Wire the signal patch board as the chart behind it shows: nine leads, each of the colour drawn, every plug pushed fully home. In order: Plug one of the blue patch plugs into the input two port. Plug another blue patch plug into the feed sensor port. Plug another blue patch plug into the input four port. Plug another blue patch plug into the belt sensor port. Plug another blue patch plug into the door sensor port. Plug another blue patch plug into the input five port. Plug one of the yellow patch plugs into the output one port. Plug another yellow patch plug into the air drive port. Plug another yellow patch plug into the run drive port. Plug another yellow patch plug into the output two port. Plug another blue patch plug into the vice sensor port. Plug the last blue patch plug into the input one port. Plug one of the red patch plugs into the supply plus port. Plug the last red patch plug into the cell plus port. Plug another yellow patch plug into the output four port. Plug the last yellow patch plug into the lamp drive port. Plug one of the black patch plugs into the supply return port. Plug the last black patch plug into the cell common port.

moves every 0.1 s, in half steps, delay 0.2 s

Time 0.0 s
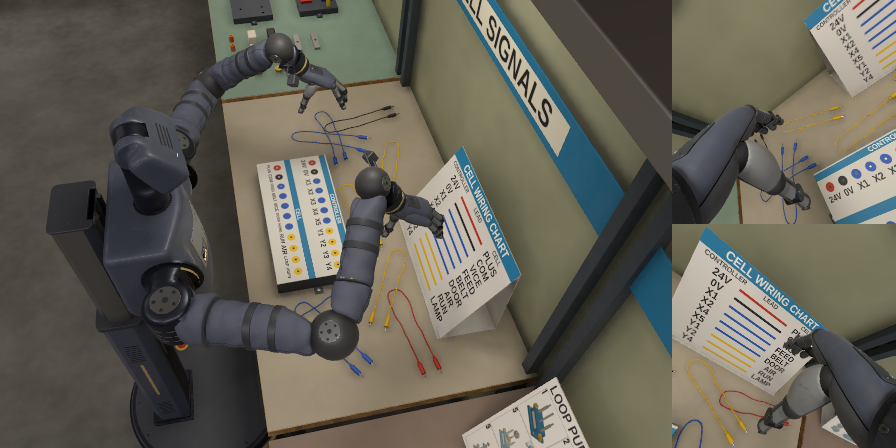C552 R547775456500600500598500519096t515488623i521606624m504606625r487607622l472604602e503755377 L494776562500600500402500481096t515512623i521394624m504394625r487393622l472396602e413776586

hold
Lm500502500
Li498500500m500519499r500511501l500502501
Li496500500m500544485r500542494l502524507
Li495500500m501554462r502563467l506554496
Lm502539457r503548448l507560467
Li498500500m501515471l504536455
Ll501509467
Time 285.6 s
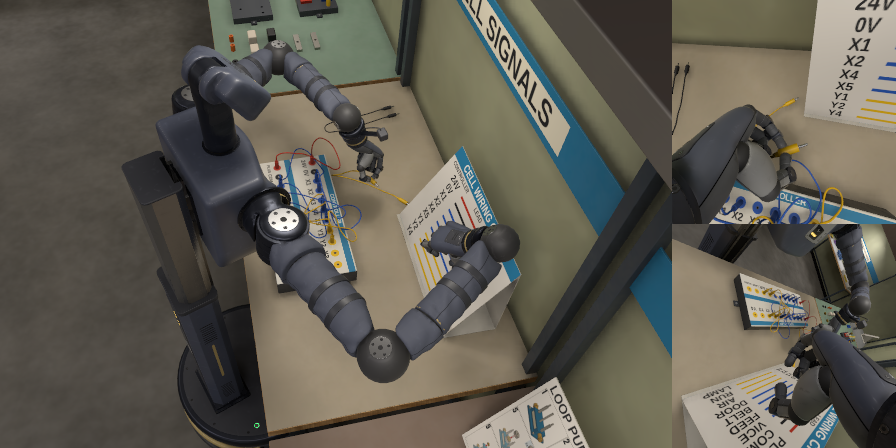C552 R565778437514596523418499557013t518527607i518567607m507543574r490540566l478539560e525747364 L527810522494587451445456429000t518465606i519445607m507455562r490457555l478458551e467758591

L483494458497460528500t500490495i502509494
L485494458499460528500t500493497i501507496
L485496458499460528500
L483498458499460528500e535484462
L483500458499460528500t500492496e530480465
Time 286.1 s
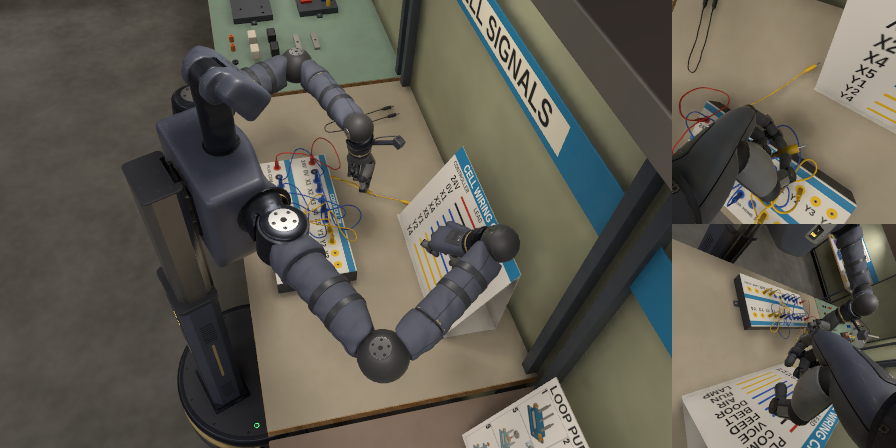C552 R565778437514596523418499557013t518527607i518567607m507543574r490540566l478539560e525747364 L522808510491584447487446417001t518466606i519445607m507455562r490457555l478458551e479757580

L485500460499460526500e526498465
L483502460497462528500t500493496e522506468
L483504460497462528500e520494472
L485504460499460526500e517494474
L485504460499460526500e515506474
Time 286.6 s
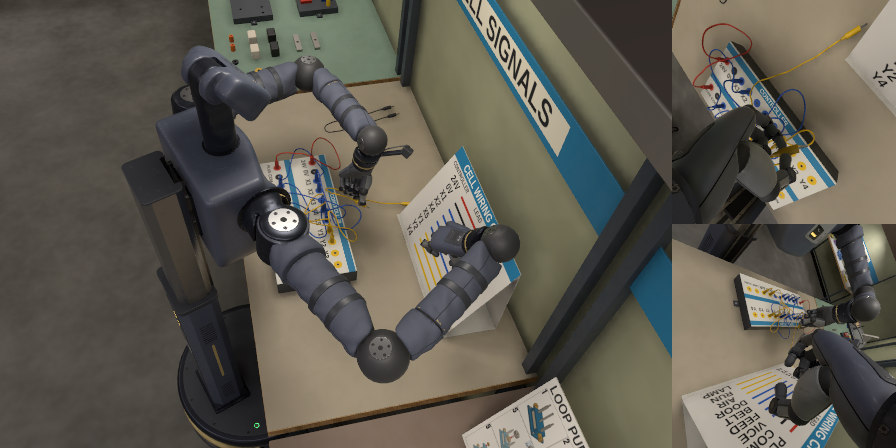C552 R565778437514596523418499557013t518527607i518567607m507543574r490540566l478539560e525747364 L518808498491581442533447422001t518466606i519445607m507455562r490457555l478458551e486755570

L483506460497460528500e511518479
L485508460497460528500
L485510462499460528500
L485512462499460526500
L485514462497460526500
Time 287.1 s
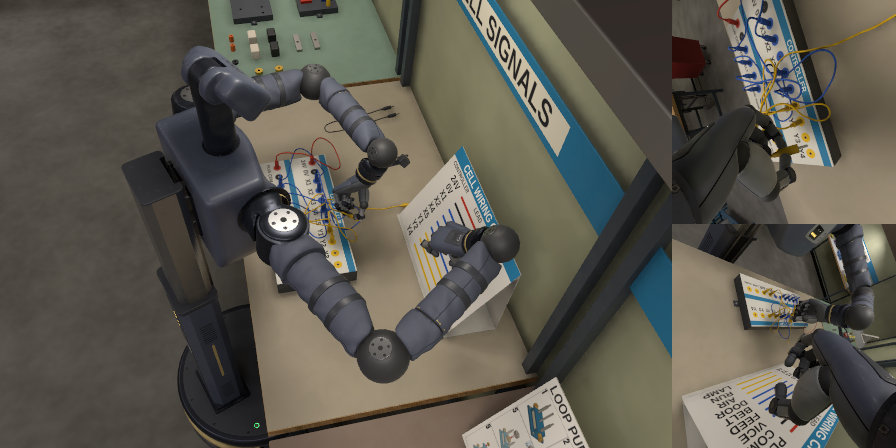C552 R565778437514596523418499557013t518527607i518567607m507543574r490540566l478539560e525747364 L514810487494578438572460443001t518466606i519445607m507455562r490457555l478458551e489759564

L484518464497460526500
L484520464497462526500
L484524466497462528500e489550495
L486530468497460528500e484554498
L487536472499462524500e484548500
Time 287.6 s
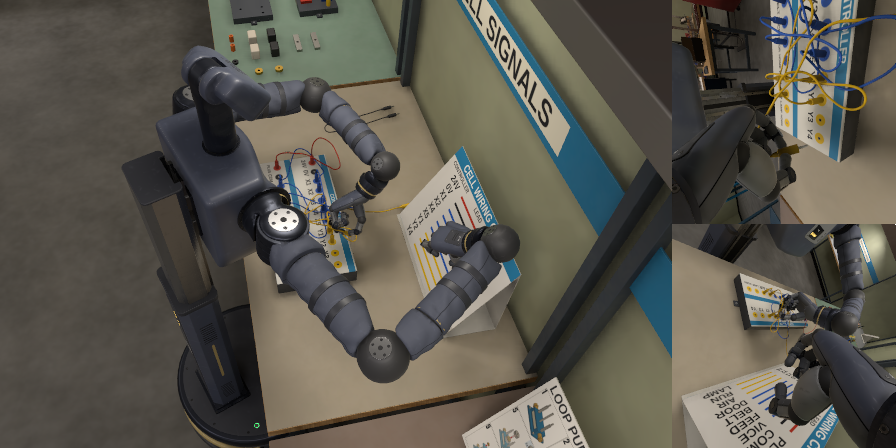C552 R565778437514596523418499557013t518527607i518567607m507543574r490540566l478539560e525747364 L510815477498576435595481475001t518466606i519445607m507455562r490457555l478458551e488769562

L489538476499466522500
L492540483498478514500
L495542491
L499532496
L498518498500500500500
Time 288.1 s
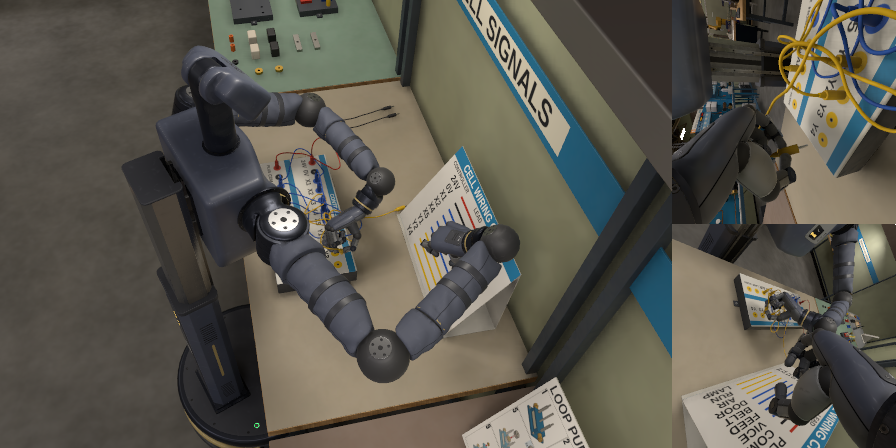C552 R565778437514596523418499557013t518527607i518567607m507543574r490540566l478539560e525747364 L507825470502576435600500503001t518466606i519445607m507455562r490457555l478458551e485780561

L498510498
hold
hold
hold
hold
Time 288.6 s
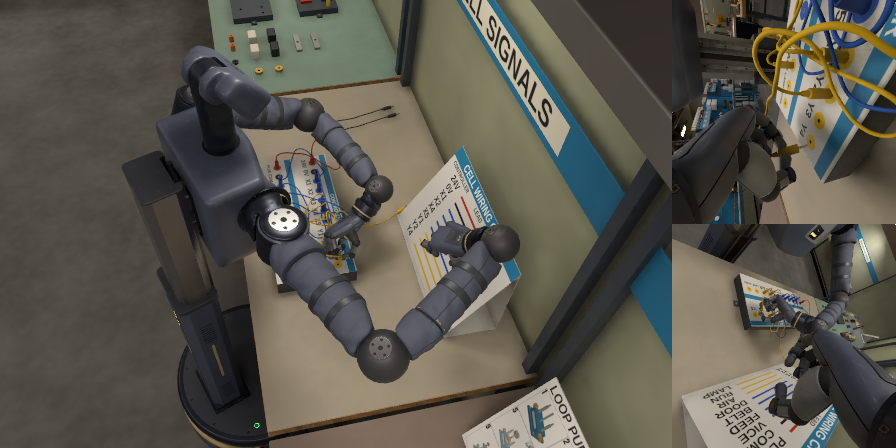C552 R565778437514596523418499557013t518527607i518567607m507543574r490540566l478539560e525747364 L507829469502576434600500503001t518466606i519445607m507455562r490457555l478458551e484781560

L496506500504498500500
L492510499506498501500
L492508497504500500500
L495506495
L497504496
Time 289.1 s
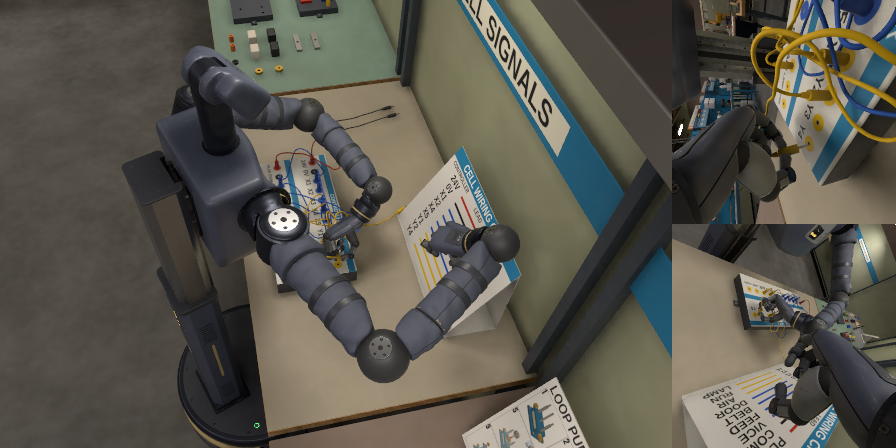C552 R565778437514596523418499557013t518527607i518567607m507543574r490540566l478539560e525747364 L506830469502577437600500504001t518466606i519445607m507455562r490457555l478458551e484781560

L497504496
L497504494
L497504494e497514494
L497506494
L497506494
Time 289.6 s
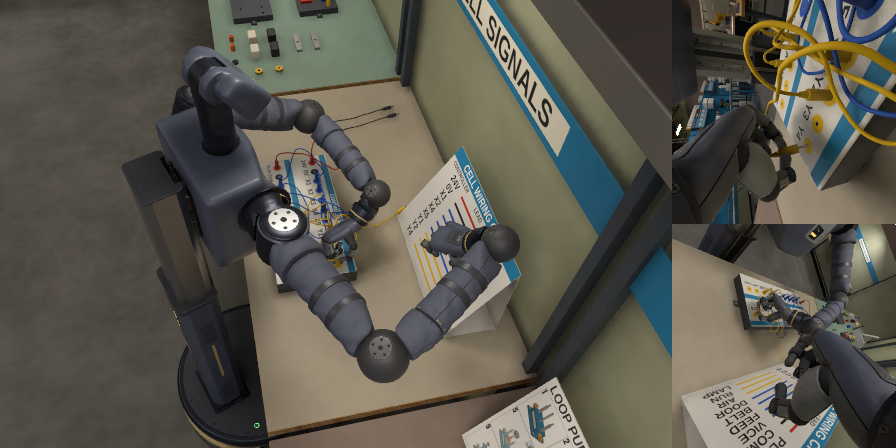C552 R565778437514596523418499557013t518527607i518567607m507543574r490540566l478539560e525747364 L505832468502577437600500504001t518466606i519445607m507455562r490457555l478458551e484783559

L500504498
L504504502498500500500
L503502506486500498500
L503500510472500499500
L501498512466500498500t501491496i502508496
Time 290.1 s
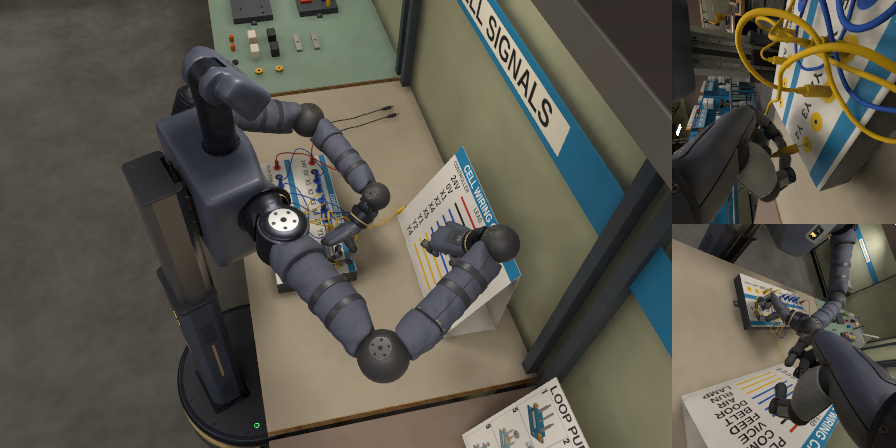C552 R565778437514596523418499557013t518527607i518567607m507543574r490540566l478539560e525747364 L505833467502576435600500504001t517466606i519445608m507455562r490457555l478458551e483785559

L501500512468498498500t501490496i502510495
L501500512480498500500t501488494i502511493
L502502514492500499500t502487493i502513492
L502502514t503485492i502515491
L504504513t503484491i501517489
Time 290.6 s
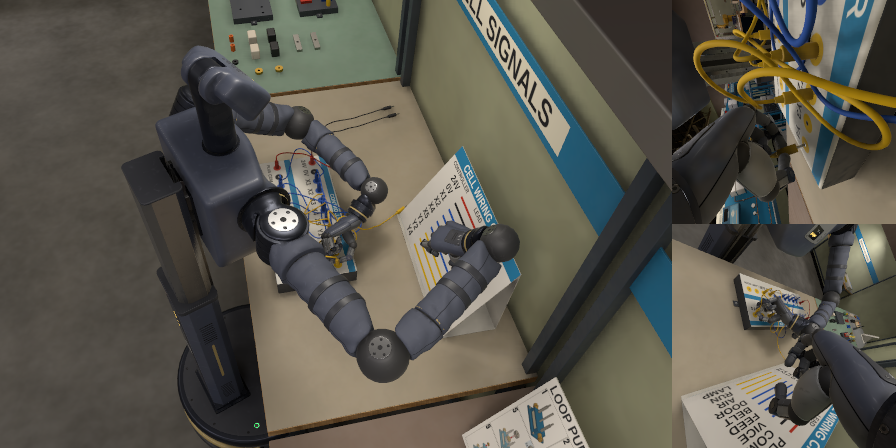C552 R565778437514596523418499557013t518527607i518567607m507543574r490540566l478539560e525747364 L505831469503559419600500504000t517465606i521444608m507455562r490457555l478458551e476792564

L503504508
L501504504
L502506502
L502506500
hold
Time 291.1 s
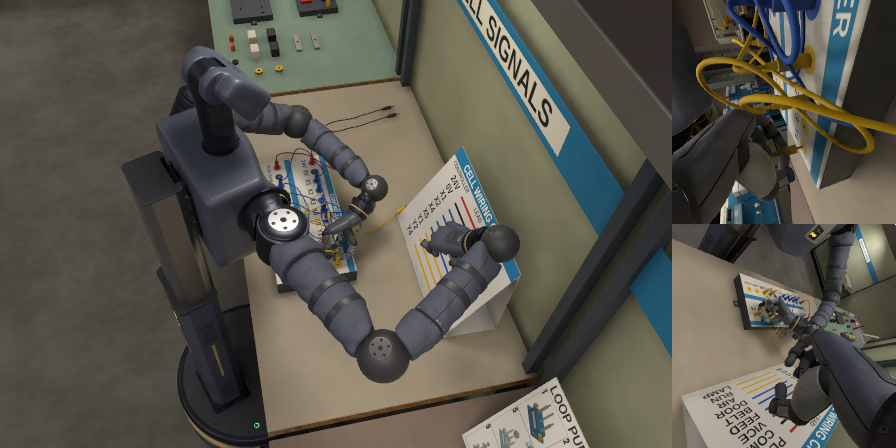C552 R565778437514596523418499557013t518527607i518567607m507543574r490540566l478539560e525747364 L505832471503558419600500504000t517465606i518444609m507455562r490457555l478458551e476792564

hold
hold
L502508502502500502500t503481489i504519487
L502514502503500504500t504479487i505521485
L502518502503500506500t504478486i505521484
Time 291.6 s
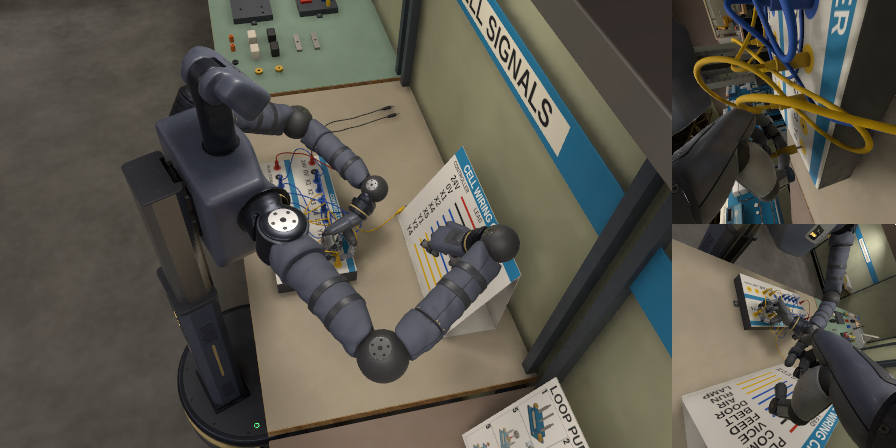C552 R565778437514596523418499557013t518527607i518567607m507543574r490540566l478539560e525747364 L505832471503558419600500504000t517465606i518444609m507455562r490457555l478458551e476792564

L501518504503500506500
L501520504503500506500
L504520502505500507500
L503520504505500507500
L501518504503500506500
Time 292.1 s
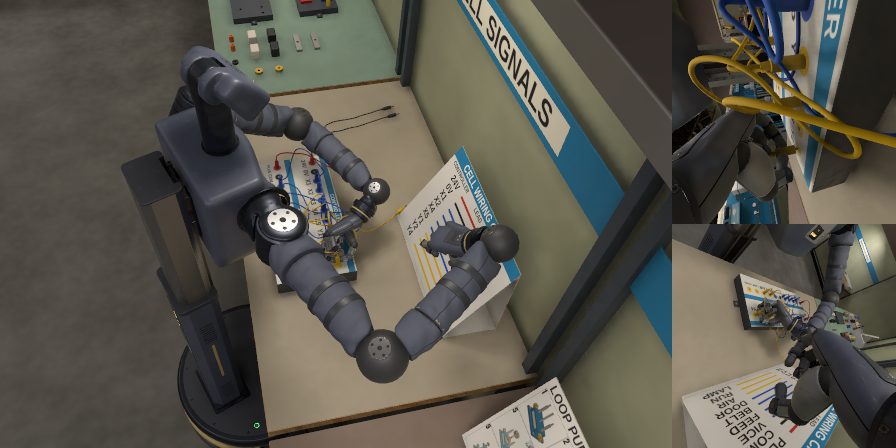C552 R565778437515596523418499557013t518527607i518567607m507543574r490540566l478539560e525747364 L506834471500560420600505504000t514464605i518444609m507455562r490457555l478458551e477792562

L501514504503500504500
L503514504504500502500
L503516506502500498500
L501516508499500494500
L501518508497500490500
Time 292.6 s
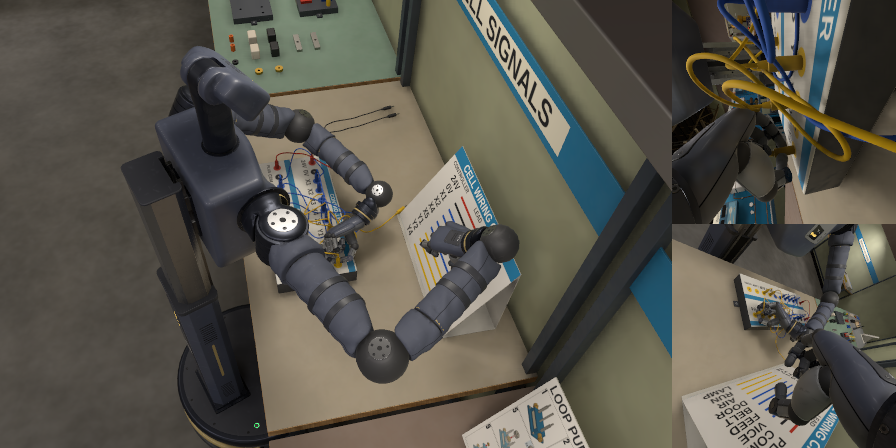C552 R565778437515596523418499557013t518527607i518567607m507543574r490540566l478539560e525747364 L506835471497561421600509504000t514464605i518443609m507455562r490457555l478458551e478792561

L503518504497498490500
L501518504
L500518502502500500500
L500516502504500502500
L500512502
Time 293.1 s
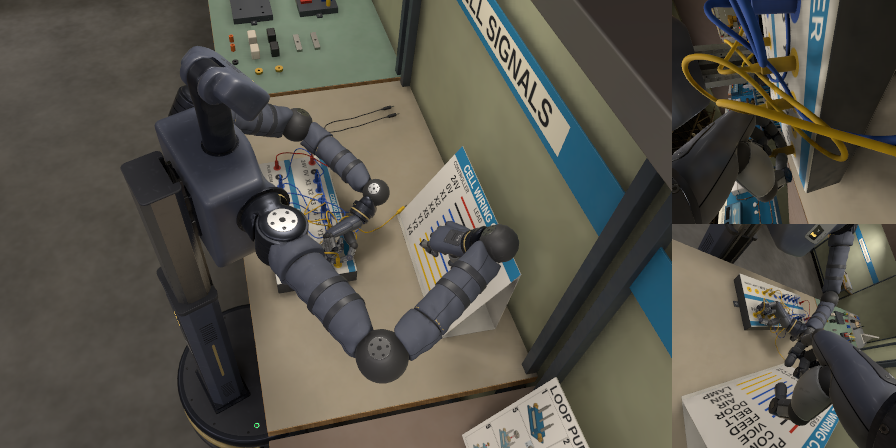C552 R565778437515596523418499557013t518527607i518567607m507543574r490540566l478539560e525747364 L506835471502559419600503504000t514464605i518443609m507455562r490457555l478458551e476793562

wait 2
L500506502500500500500t506481489i505520485m500500501r500501501l500500501
L500502502t505490495i502511492m500501505r500502504l501501503
Lt504501500i500499497m500502508r500502507l501502507
L502498502t503505501i499494499m499500506r500502508l500501505
L501480512t503506501i500494499m499500503r500500505l500501502
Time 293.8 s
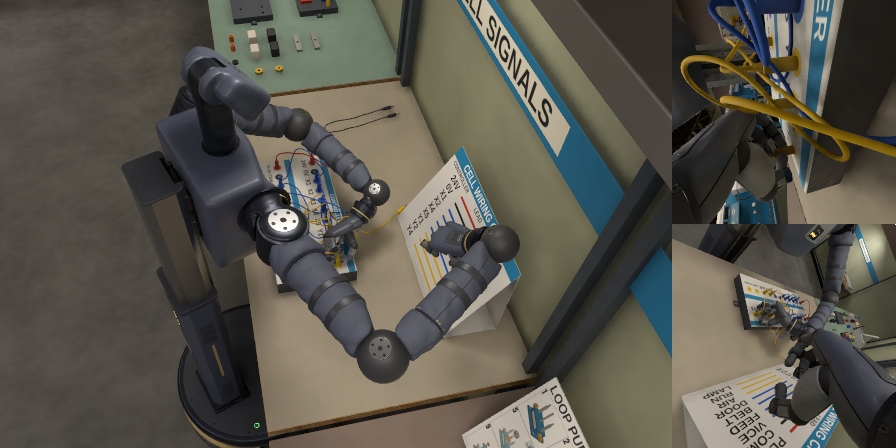C552 R565778437514596523418499557013t518527607i518567607m507543574r490540566l478539560e525748364 L506835471501560420600504504000t515464605i518443608m507457567r490459560l479460554e476793563

L503454523t501505501i499495500m500500502r500500504l500500502
L511430540504504497500t500501500i500499500m500500502r500500504
L521418555509510493500m500500502
L534424565516522484500m500500502r500500501l501500501
L544436570523532475500m500500502r500500499
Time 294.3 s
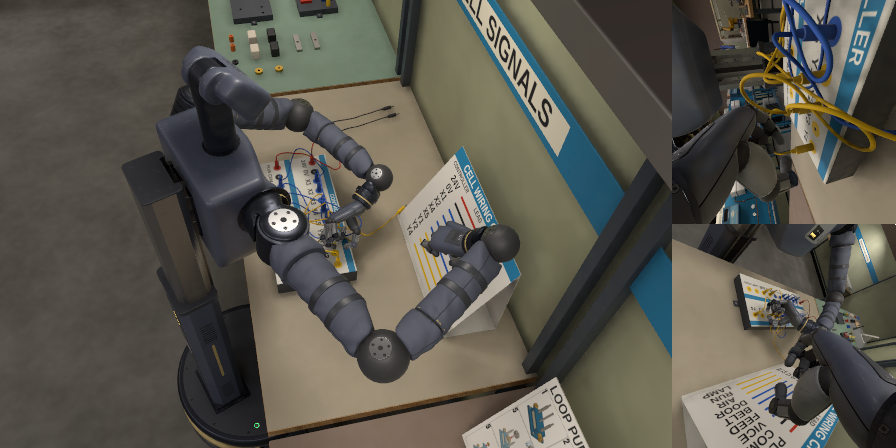C552 R565778437514596523418499557013t518527607i518567607m507543574r490540566l478539560e525747364 L508822480500562422600501501007t518469606i518437608m506457572r490460568l478460559e478784569

L550452569528536471500
L548466566530538471500
L548476564530538469500r500500499e530410488
L549482562530536469500e521410491
L547488562530536469500e520412484
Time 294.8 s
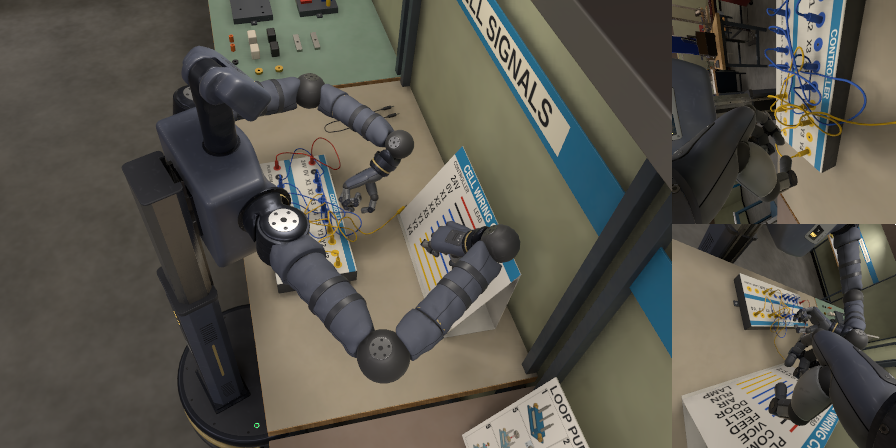C552 R565778437514596523418499557013t518527607i518567607m507543574r490540566l478539560e525747364 L521810499496580440592479467007t517469606i518437608m506457574r490460567l479460559e487762568

L545492560530538469500e512428487
L545496560530538469500e507446489
L545500558530536471500
L545504558528536469500
L544508556528536469500
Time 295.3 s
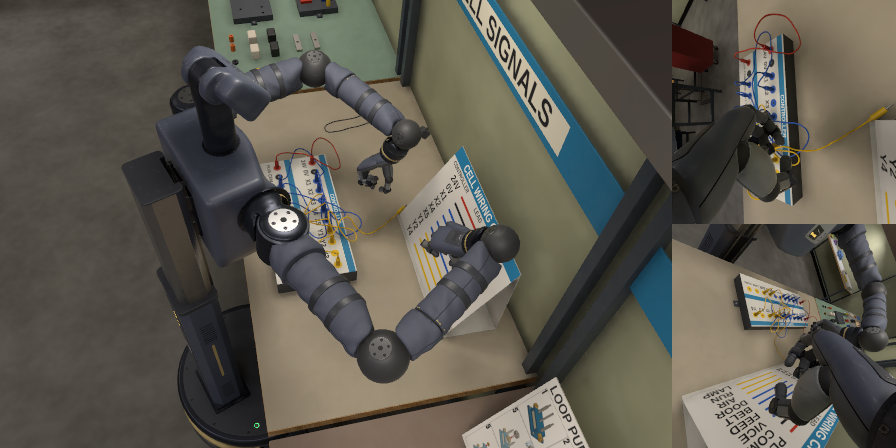C552 R565778437514596523418499557013t518527607i518567607m507543574r490540566l478539560e525747364 L534809517504593464566471431007t517469606i518437608m506457574r490460566l479460559e489744565

L542514555530536469500
L542518555530536469500
L540526553528536469500e492502515
L538534553528536469500e492510517
L536548551528536469500
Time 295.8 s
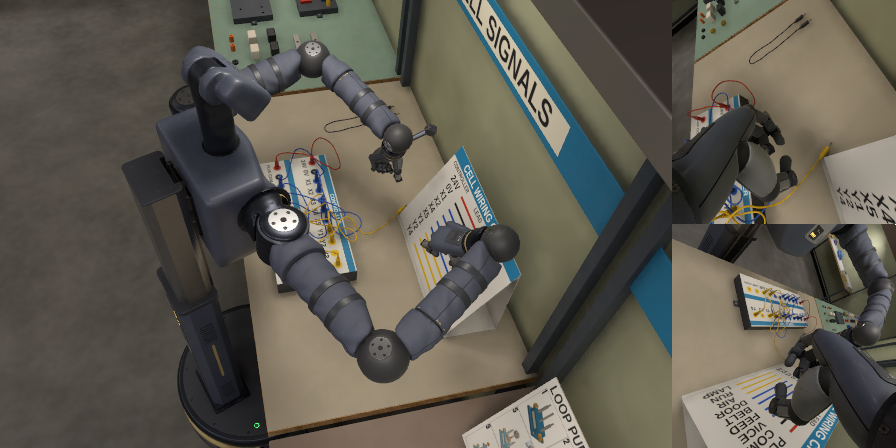C552 R565778437514596523418499557013t518527607i518567607m507543574r490540566l478539560e525747364 L547813533522596485530479407007t517469606i518437608m506457574r490460566l479460559e488740568

L535560547528536469500
L528578538524532473500e494550513
Re502504500 L519588527519524478500e495574511
L510582515510514487500
L505566509503504494500
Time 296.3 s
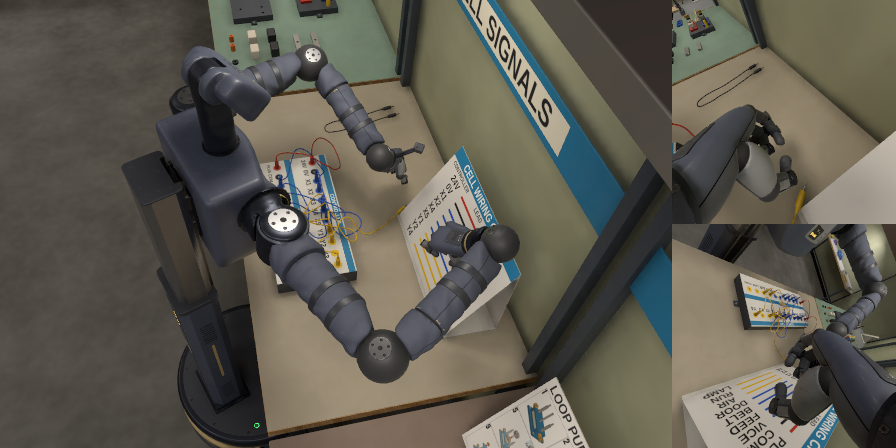C552 R565778437514596523418499557013t518527607i518567607m507543574r490540566l478539560e525748364 L556830545543590497497498400007t517469606i518437608m506457574r490460566l479460559e486750571

L500538502
L498514498
hold
hold
L514516500
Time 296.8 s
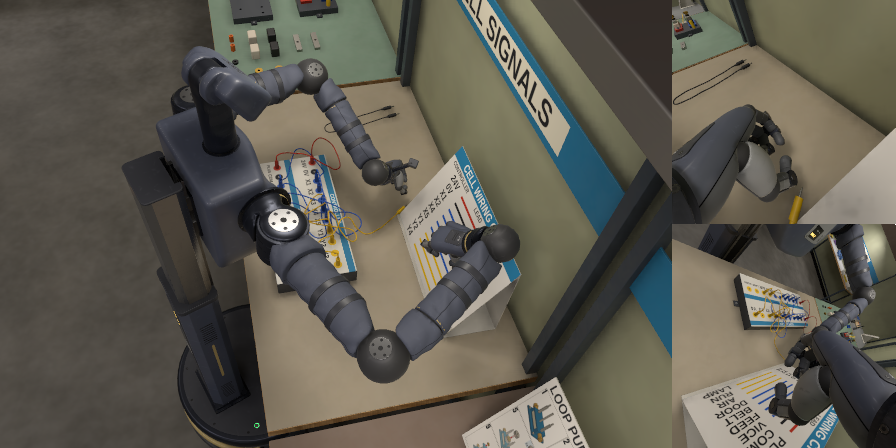C552 R565778437514596523418499557013t518527607i518567607m507543574r490540566l478539560e525748364 L557839545545589498495500400007t517469606i518437608m506457574r490460566l479460559e486756570

L531532498
L529544495
L519546496
L508540499
L500528500
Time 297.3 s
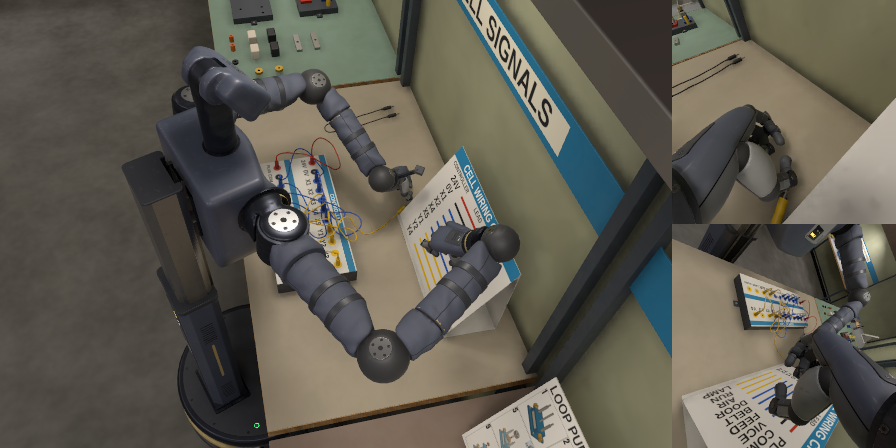C552 R566778437514596523418499557013t518527607i518567607m507543574r490540566l478539560e525748364 L563848545545589498495500400007t517469606i518437608m506457574r490460566l479460559e489763564

L486516498
L474504495
L468500494
L468500494t500500501
L470500494
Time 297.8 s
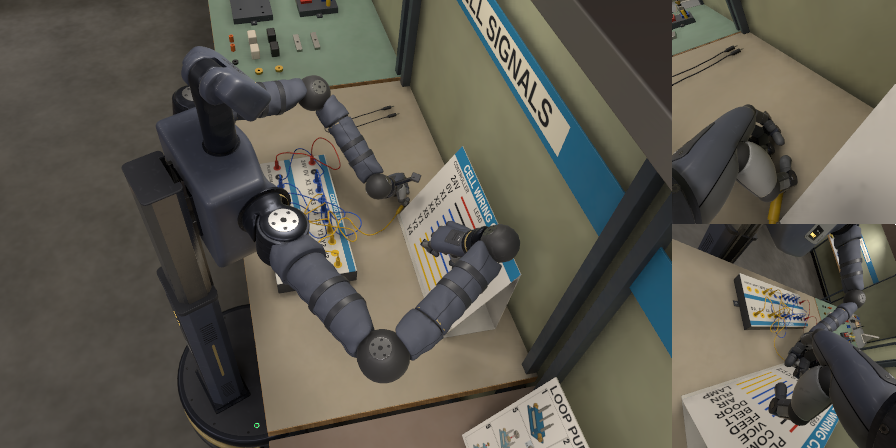C552 R565778437514596523418499557013t518527607i518567607m507543574r490540566l478539560e525748364 L559851544545589498495500400006t518469606i518437607m506457574r490460566l479460559e488765565

L470502494
L468502494
L469502492
L471502490
L471500488t499501500
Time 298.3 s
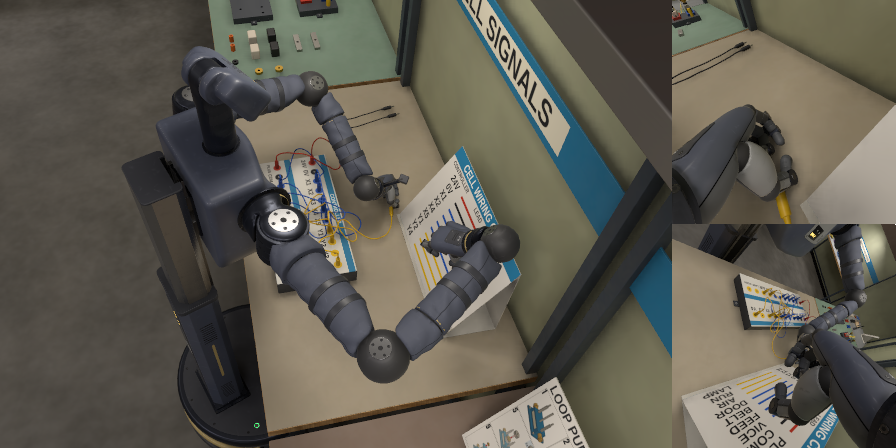C552 R565778437514596523418499557013t518527607i518567607m507543574r490540566l478539560e525748364 L550851542546589498495500400006t518468606i518437608m506457574r490460566l479460559e486764568

L473500489
L473502489t499501500
L475502487
L476500485
L478500483
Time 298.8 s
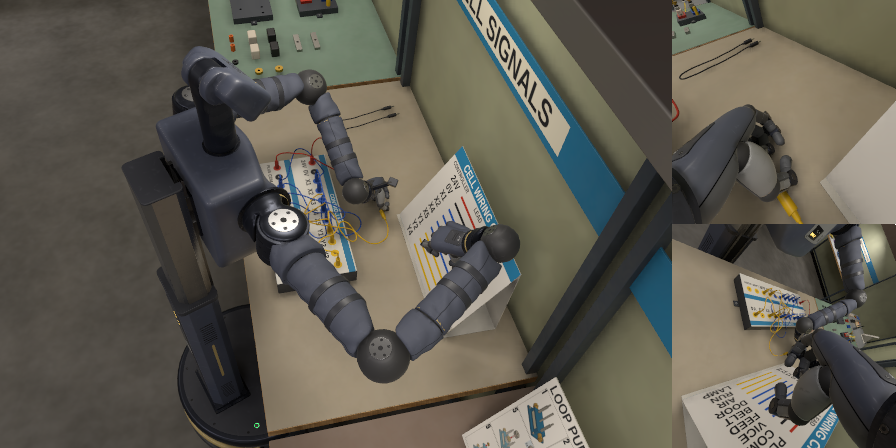C552 R565778437514596523418499557013t518527607i518567607m507543574r490540566l478539560e525748364 L543851539545589498495500400006t518469606i518437608m506457574r490460566l479460559e485765569

L480500483
L489492491
L498482498
L504476500
L504476500
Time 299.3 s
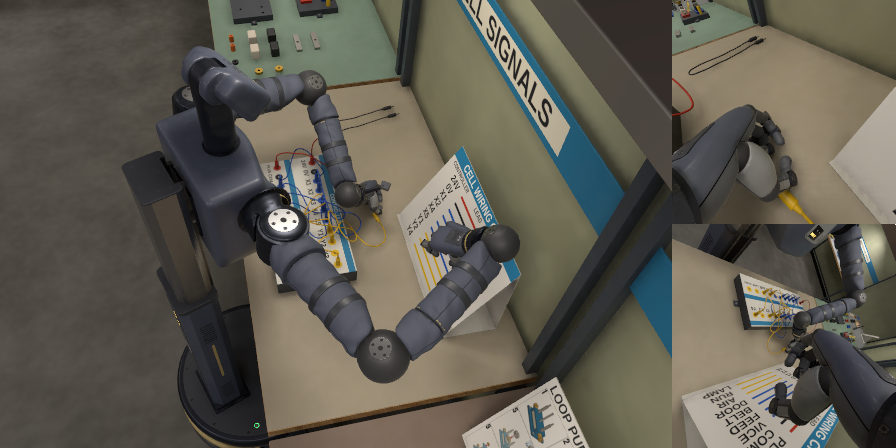C552 R565778437514596523418499557013t518527607i518567607m507543574r490540566l478539560e525748364 L539850536545589498495500400007t517469606i518437608m506457574r490460566l479460559e485764569

L504470500
L506462503
L506460503
L504464500
L502478500
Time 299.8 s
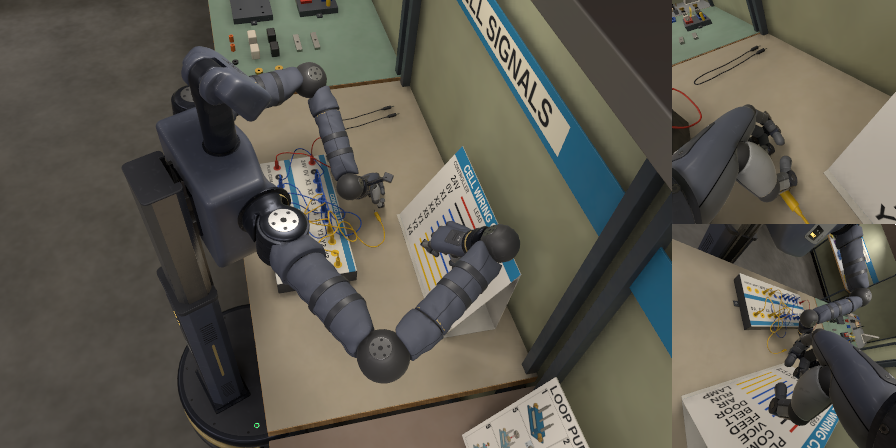C552 R565778437514596523418499557013t518527607i518567607m507543574r490540566l478539560e525748364 L540841536545589498495500400007t517469606i518437608m506457574r490460566l479460559e485758571

L502492500
hold
L500500500
L498494500t500504500i499496500
L492464501
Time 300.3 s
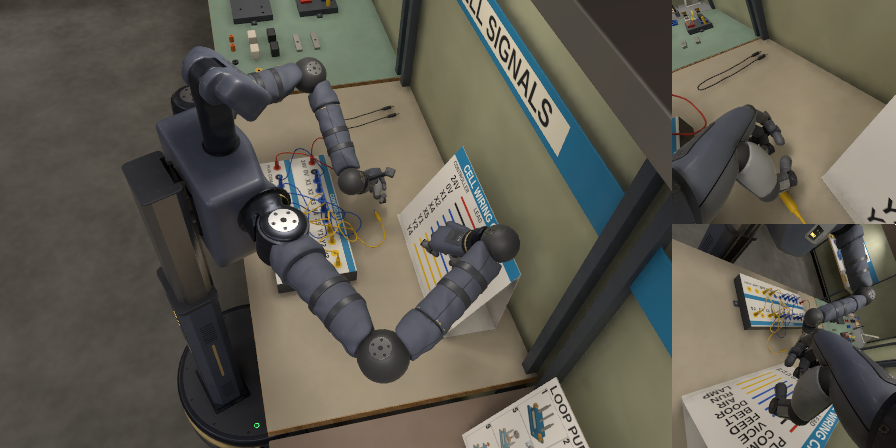C552 R565778437514596523418499557013t518527607i518567607m507543574r490540566l478539560e525748364 L541838536545589498495500400007t517469606i518437608m506457574r490460566l479460559e485756572

L484432502
L480416502
L480414502
L482416502
L484422502
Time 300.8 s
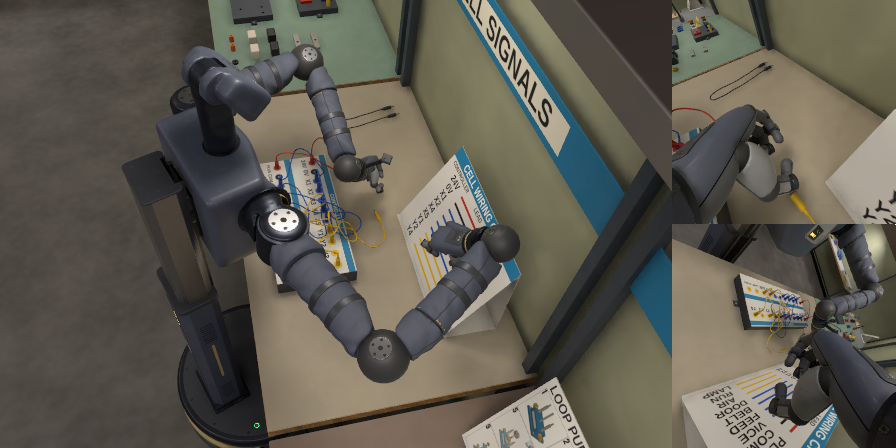C552 R565778437514596523418499557013t518527607i518567607m507543574r490540566l478539560e525748364 L537821536545589497495500400013t517473606i517433608m506457574r490460566l479460559e482745576

L490452501
hold
L500500500
hold
B500500499
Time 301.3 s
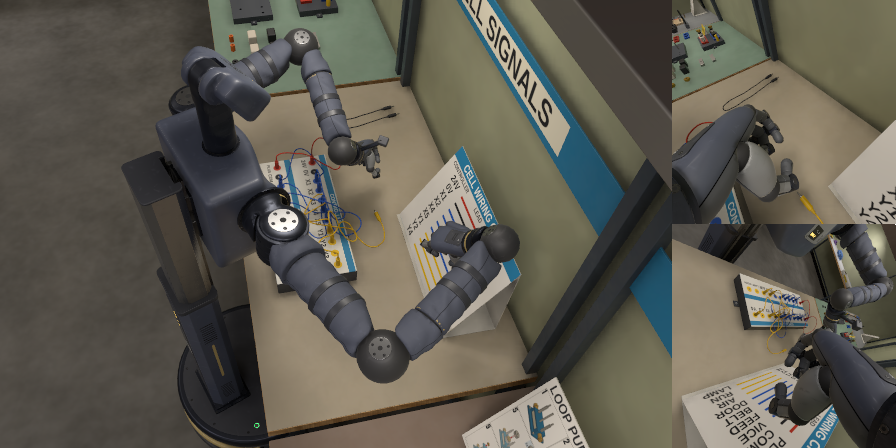C552 R565778437514596523418499557013t518527607i518567607m507543574r490540566l478539560e525748364 L534810537545589498495500400013t517473606i517433608m506457574r490460566l479460559e480739578

B500500491
B500500475
L500500498 B500500457
R499500494 L501500494 B500500444
B500500437
